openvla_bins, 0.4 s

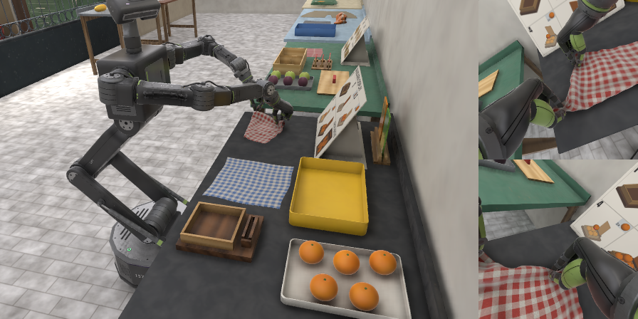R 190 -174 1639, -4 75 66, 94 -19 27, 0, tips 16 30 124, 18 43 123, 6 45 63, -10 43 56, -22 42 51. L 89 -245 1732, -3 93 36, -98 -10 19, 0, tips 15 -36 124, 17 -51 124, 6 -45 63, -10 -43 56, -22 -42 51. Base. Camera 711, -2 -86 -51

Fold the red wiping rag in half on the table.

127 103 87 131 139 134 0 128 128 128 128 128 128 128 128 128 128 128 128 128 128 128 141 97 100 124 124 126 0 128 128 128 128 128 128 128 128 128 128 128 128 128 128 128 128 128 128
